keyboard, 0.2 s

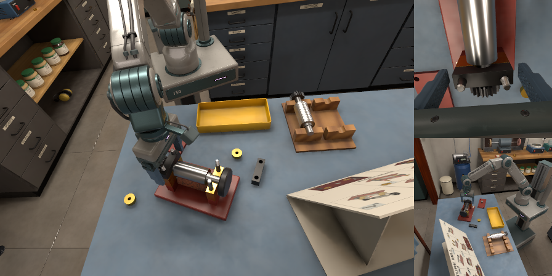R -147 447 292, -1 100 0, -37 -1 -93, 90. Camera 548, -10 77 63, 99 12 0

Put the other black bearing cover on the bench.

> x26
